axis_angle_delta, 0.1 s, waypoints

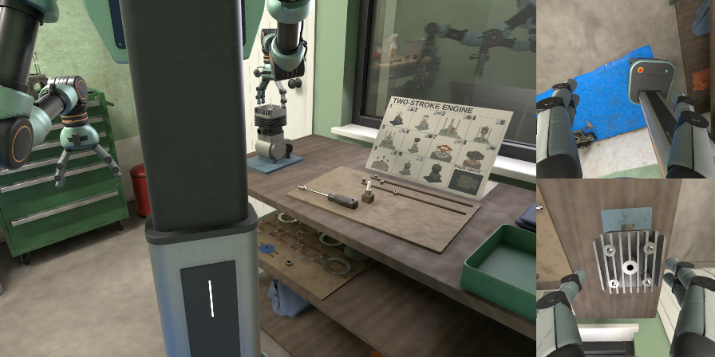R 637 -365 255, -1 1 -100, 88 48 0, 108, tips 0 -63 146, 12 62 147, -12 63 147. L 276 257 166, -1 -1 -100, 0 -100 1, 126, tips 0 75 145, 12 -74 147, -12 -74 147. Base. Camera -727 12 540, 89 -23 -40, -26 -97 -2

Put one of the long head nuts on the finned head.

right position: -7.5 -10.6 1.9; rotation: -0.41 -0.58 -0.71 0.4; gripper: 7.3; thumb: 0.0 1.4 0.0; index: 0.0 -2.3 -0.6; middle: 0.0 -2.3 -0.6
left position: -0.1 -0.1 0.0; rotation: -0.19 -0.98 0.11 0.8
